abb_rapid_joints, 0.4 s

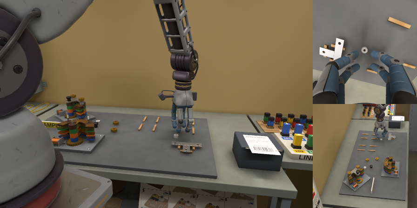R joints 10 50 97 0 34 -44, 812 -103 55, -1 0 -100, 83 56 -1, 27, tips 18 -22 147, 18 21 147, -18 22 147, -18 -21 147. Torso joints 498. Base. Camera 84 -312 388, 87 38 -31, 40 -92 1
MoveAbsJ [10.1,50.1,96.8,0.0,33.7,-44.3], vmax, fine, tool0;
g_MoveTo 27.2;
Set_thumb [18.3,-21.7,146.8];
Set_index [18.4,21.5,146.7];
Set_middle [-18.4,21.9,146.6];
Set_ring [-18.4,-21.2,146.6];
Set_torso [498.3];
Set_base [0.0,0.0,0.0];

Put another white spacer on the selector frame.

MoveAbsJ [9.9,51.6,96.6,-0.3,32.3,-43.8], vmax, fine, tool0;
g_MoveTo 26.9;
Set_index [18.4,21.2,146.7];
Set_middle [-18.4,22.0,146.6];
Set_ring [-18.4,-20.6,146.7];
Set_base [0.0,0.1,0.0];
